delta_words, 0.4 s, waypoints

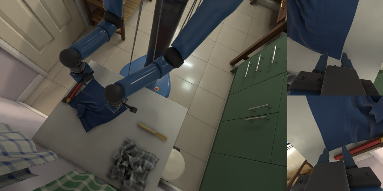R -251 698 296, 0 100 1, -71 1 -71, 40. L -73 702 152, 0 100 0, 64 0 77, 41. Base. Camera 1521, 8 95 30, 100 -8 0

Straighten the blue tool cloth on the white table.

R right 7 down 29 ccw 6 L left 2 down 25 near 1 tipaway 0 B500500500
